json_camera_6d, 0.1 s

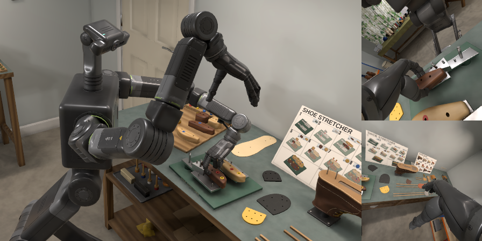R 136 -60 1068, -6 88 47, 100 3 7, 96, tips 15 -12 123, 21 106 124, 4 106 125, -13 107 122, -28 104 102. L 133 200 1625, -9 90 43, 82 -18 55, 37, tips 15 -21 124, 24 -73 125, 7 -73 125, -10 -43 56, -22 -42 51. Base. Camera 1022, 6 -88 -47
{"right": {"position": [0.136, -0.060, 1.068], "rotation": [-0.053, -0.475, 0.879, 0.997, 0.026, 0.074], "gripper": 0.096, "thumb": [0.015, -0.012, 0.123], "index": [0.021, 0.106, 0.124], "middle": [0.004, 0.106, 0.125], "ring": [-0.013, 0.107, 0.122], "little": [-0.028, 0.104, 0.102]}, "left": {"position": [0.133, 0.200, 1.625], "rotation": [-0.570, -0.398, 0.719, 0.817, -0.182, 0.548], "gripper": 0.037, "thumb": [0.015, -0.021, 0.124], "index": [0.024, -0.073, 0.125], "middle": [0.007, -0.073, 0.125], "ring": [-0.010, -0.043, 0.056], "little": [-0.022, -0.042, 0.051]}, "base": [0.000, 0.000, 0.000]}

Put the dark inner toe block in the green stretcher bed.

{"right": {"position": [0.136, -0.060, 1.067], "rotation": [-0.053, -0.474, 0.879, 0.997, 0.025, 0.073], "gripper": 0.096, "thumb": [0.015, -0.012, 0.123], "index": [0.021, 0.106, 0.124], "middle": [0.004, 0.106, 0.125], "ring": [-0.013, 0.107, 0.122], "little": [-0.028, 0.104, 0.102]}, "left": {"position": [0.133, 0.202, 1.625], "rotation": [-0.572, -0.396, 0.719, 0.816, -0.181, 0.549], "gripper": 0.022, "thumb": [0.019, -0.047, 0.116], "index": [0.022, -0.061, 0.122], "middle": [0.005, -0.061, 0.121], "ring": [-0.011, -0.044, 0.056], "little": [-0.021, -0.042, 0.050]}, "base": [0.000, 0.000, 0.000]}
